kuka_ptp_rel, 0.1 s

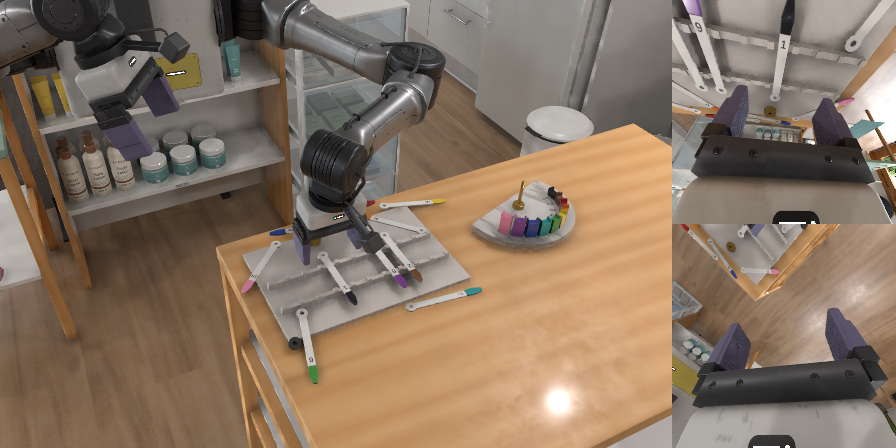R joints 102 23 -71 92 -80 93 11, 526 -26 335, 13 31 -94, 88 -47 -3, 94. L joints 81 38 -80 90 89 -98 56, 559 206 88, -12 -1 -99, 8 -100 0, 80. Torso joints 624. Base. Camera 1290 -50 768, -72 27 -64, 35 94 0

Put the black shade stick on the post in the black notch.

L: PTP_REL {A1 -0.14, A2 0.08, A3 -0.02, A4 0.11, A5 -0.10, A6 0.11, A7 0.05}
L: GRIP(39.9)
